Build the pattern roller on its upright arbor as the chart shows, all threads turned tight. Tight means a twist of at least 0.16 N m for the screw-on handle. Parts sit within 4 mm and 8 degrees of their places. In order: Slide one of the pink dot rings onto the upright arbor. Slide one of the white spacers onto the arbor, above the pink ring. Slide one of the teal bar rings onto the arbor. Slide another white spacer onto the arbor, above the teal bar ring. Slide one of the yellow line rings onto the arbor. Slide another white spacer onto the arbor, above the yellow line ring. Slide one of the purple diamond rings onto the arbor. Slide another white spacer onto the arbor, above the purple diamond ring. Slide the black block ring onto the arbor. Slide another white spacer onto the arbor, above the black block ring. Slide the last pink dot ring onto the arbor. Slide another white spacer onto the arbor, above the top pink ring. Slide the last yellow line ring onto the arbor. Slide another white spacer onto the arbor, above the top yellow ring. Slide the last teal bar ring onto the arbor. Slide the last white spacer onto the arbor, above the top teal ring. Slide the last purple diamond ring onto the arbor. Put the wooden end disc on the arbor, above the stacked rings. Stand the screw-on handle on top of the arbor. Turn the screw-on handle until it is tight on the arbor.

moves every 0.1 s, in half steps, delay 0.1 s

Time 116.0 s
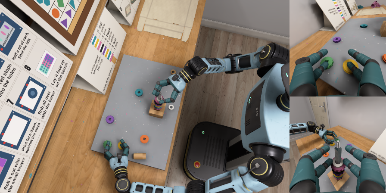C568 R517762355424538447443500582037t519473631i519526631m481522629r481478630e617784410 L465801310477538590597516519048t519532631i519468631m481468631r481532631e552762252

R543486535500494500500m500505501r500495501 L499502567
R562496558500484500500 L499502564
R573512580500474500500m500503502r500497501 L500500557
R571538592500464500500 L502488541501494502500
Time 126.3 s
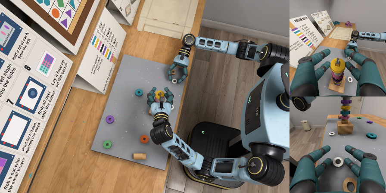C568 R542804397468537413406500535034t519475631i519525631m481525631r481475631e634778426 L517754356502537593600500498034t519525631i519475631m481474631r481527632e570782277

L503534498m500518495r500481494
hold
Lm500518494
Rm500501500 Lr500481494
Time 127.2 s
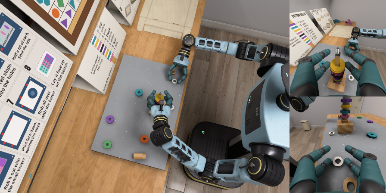C568 R542804397468537413406500535030t519477631i519523631m481524631r481476631e633778426 L517760356502538593600500498039t519528631i519473631m481473631r481527631e572783276

Rt500503500i500497500m500495500r500505500 Lm500501498r500499498
Rm500497499r500502499 L500496496m500500499r500500499
R502502499502500499500t500507498i500490497m500488497r500511497 L499490472m500498500r500502500
Rt500512496i500482494m500480493r500519494 L496482444m500496500r500503501
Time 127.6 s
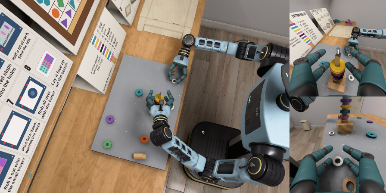C568 R542804397468537413406500535022t519481631i519519631m481523632r481478631e633778426 L517760356502538593600500498059t519538631i519463631m481472630r481528629e572783276

Ri500482493m500479492r500518493 L480480414m500495501r500505501
R503498498t500495502i500506502m500496500r500499501 L459484399m500493501r500507501
R503480498m500495500r500498502 L428504413m500493501r500507501
R502454496m500494500r500498502 L403524442
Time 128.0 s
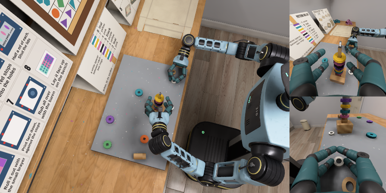C568 R542804397468537413406500535005t519487629i519509628m481522631r481482630e634777426 L513758344502538593600500498060t519538631i519462631m481466630r481533630e569782270

R501418490500504500500m500494499 L389546484
R498388482500508500500m500495499 L389560519r500502500
R497370472500512500500m500495499r500503500 L403572553
R494360464498518501500r500504499 L421578574
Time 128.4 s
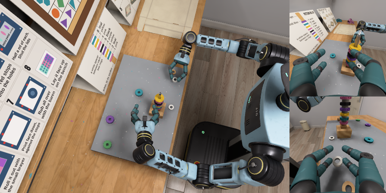C568 R541792396466538414407500537020t519482631i519518631m481519632r481478632e636775429 L496764341503537593600499497060t519538631i519462631m481462631r481537631e561776272

R489358455498522501500r500505499 L446580595
R487356449498524501500m500496499r500506498 L467580607
R481358443498526501500 L490578617
R477362436498526501500m500496498r500507497 L510576619
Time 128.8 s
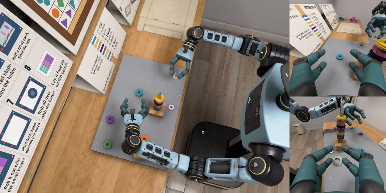C568 R539770390456539419412500548020t519482631i519518631m481519632r481478632e635772432 L487777355504537593600499496060t519538631i519462631m481462631r481538631e557771281

R470368429497526502500 L527576617
R463374422497526502500r500507497 L539576612
R454386413498526504500r500507498 L535572596
R443400404499526503500r500507498 L527566575
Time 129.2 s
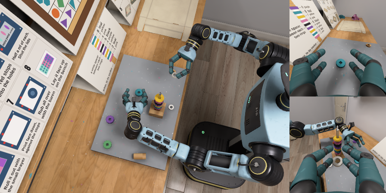C568 R533751379445539426419500559020t519482631i519518631m481520631r481480631e625769435 L490788373503537593600499497060t519538631i519462631m481462631r481538631e559770290

R433428395499524503500m500494498r500507498 L514546545
R427454390498520501500r500508498 L507526524
R433482398498516501500
R446500413m500493498
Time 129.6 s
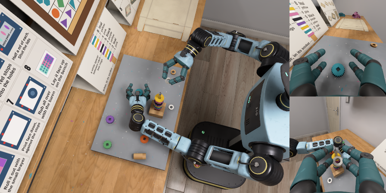C568 R523740364437538433427500569020t519482631i519518631m481520631r481480631e608766430 L492796381502537593600500497060t519538631i519462631m481462631r481538631e559769294

R466506441r500508498
L504498500
Rr500509498
Rm500492498
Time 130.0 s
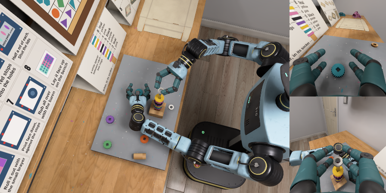C568 R517741355435538435429500571020t519482631i519518631m481520631r481480631e602767426 L493796381502538593600500498060t519538631i519462631m481462631r481538631e559769294

hold
Rm500491498
hold
Rr500509497
Rm500491498
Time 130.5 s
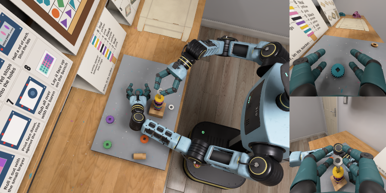C568 R517741355435538435429500571020t519482631i519518631m481520631r481481632e602767425 L493796381502538593600500498060t519538631i519462631m481462631r481538631e559769294

Rr500510497 L503496498
Rm500490498
hold
Rm500490497
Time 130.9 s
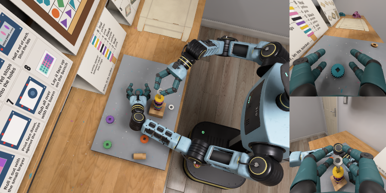C568 R517741355435538435429500571020t519482631i519518631m481520632r481481632e602767425 L493796381502538593600500498060t519538631i519462631m481462631r481538631e559769294

hold
Rm500489496r500510496
hold
R502506499r500511496 L502500499t500495500i500505500m500505500r500495500
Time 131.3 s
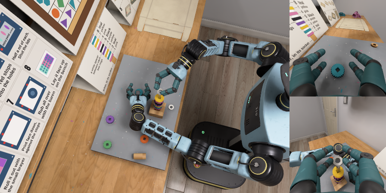C568 R517741355435538435429500571020t519482631i519518631m481519632r481480631e602767425 L493796381502538593600500498060t519538631i519462631m481462631r481538631e559769294

R503516501 L502504499
R503530501 L502508499t500495500i500505500m500505500r500495500
R503540501r500512496 L503510498t500495499i500509499m500509499r500491499
R503552501 L503510498t500499500i500501500m500501500r500499500
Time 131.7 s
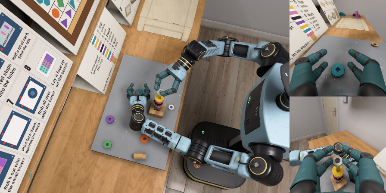C568 R517745355434538435429500571020t519482631i519518631m481519631r481480631e604769426 L493797381502538593600500498048t519532631i519468631m481468631r481532631e559769294

R502562499m500489496 L502510496
R502564499r500513496 L502512496r500502501
R502560499 L501516497
R502548499 L502522499
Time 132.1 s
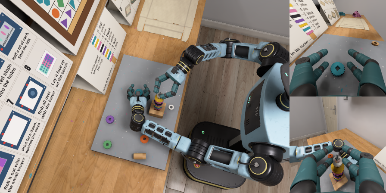C568 R517754355434538434429500571020t519482631i519518631m481519631r481480631e610772425 L493799381502538593600500498048t519532631i519468631m481468631r481532631e559769294

L502524499
Rr500514496 L503524498
Rm500489496 L502520496
L503514498
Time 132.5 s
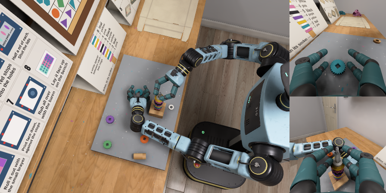C568 R517758355434538435429500571020t519482631i519518631m481519631r481481631e611773425 L493803381502537593600500498049t519532631i519468631m481468631r481532631e559768295

Rr500514495
Rm500488496
hold
hold
R501500497t500489500i500511500m500499497r500503497 L501500497t500495500i500505500m500505500r500495500
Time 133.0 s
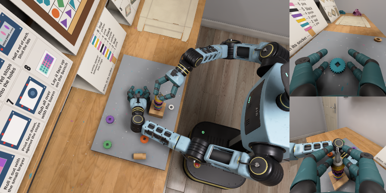C568 R517758355434538435429500571020t519482631i519518631m481519631r481481631e611773425 L493804381502538593600500498049t519532631i519468631m481468631r481532631e558768295

Rm500501497r500501497
Rm500502497r500499497 L500500496t500495500r500495500
R503498501m500503499r500497498 Lt500496500i500505500m500505500r500495500
R519490516m500504500r500496499 L502500496t500494499i500508499m500509499r500490498
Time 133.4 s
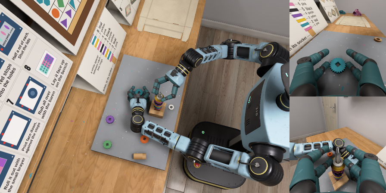C568 R517758355435538435429500571041t519471631i519529631m481522629r481479629e611773425 L493804381502537593600500498038t519527631i519472631m481472631r481529632e558768295

R542488533m500505502r500494501 L502496496t500488496i500518495m500519495r500480494
R562512544m500506502r500493502 L503478498t500486495i500522492m500523492r500475491
R575546541r500494502 L503454498t500503501i500496501m500502500r500498500
R570580525501506502500m500503501r500496502 L503418501m500502500r500498500
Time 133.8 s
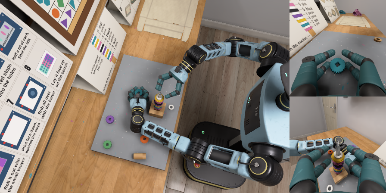C568 R524759361434538435430500571042t519471631i519529631m481528630r481473630e620772430 L493802381502538593600500498010t519515628i519489626m481473631r481526631e559768294

R558600507500516500500 L502392499m500503500
R542602493500528500500 L502370499t500504501r500496500
R531594486500538500500 L502362499m500505500
R524582483500544500500 L503356498
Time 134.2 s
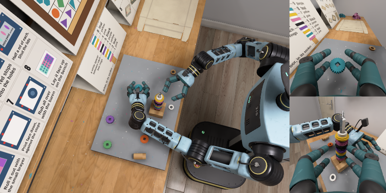C568 R531774362427537443438500579042t519471631i519529631m481529631r481471631e636777427 L493784381502538592600500498033t519525631i519476631m481472632r481528632e559769293

R521576485500548500500 L505354497m500506499r500495499
R519574486500552500500 L511356491503492501500m500506499r500494499
R518576487500552500500 L515358486503480501500
R516578488502544499500 L524368478500468500500m500507499r500493499
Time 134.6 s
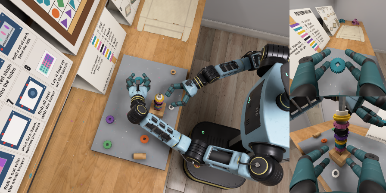C568 R534786361415537463460501592042t519471631i519529631m481529631r481471631e649785409 L493762380499538593600500501034t519525631i519475631m481473632r481528632e557767293

R513574487503534501500 L532380471500458500500m500507498
R511556491 L541394463502454499500m500508498r500492498
L548410456503452501500
L557430448503452501500m500508498
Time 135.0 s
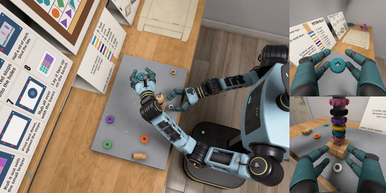C568 R535796359410537476473499596042t519471631i519529631m481529631r481471631e657787395 L498745375477538590597500525034t519525631i519475631m481473632r481527632e560771291

L567448437503450501500r500491498
L577470427502452499500m500509498
L583488418502454499500
L578504421500466500500m500510498r500490498
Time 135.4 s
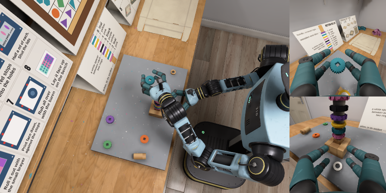C568 R535796359410537476474499597042t519471631i519529631m481529631r481471631e657787394 L508738365455537581587500549034t519525631i519475631m481473632r481527631e568778289

L564514432500478500500m500510497
L544514457
L523510476m500511497r500489497
hold
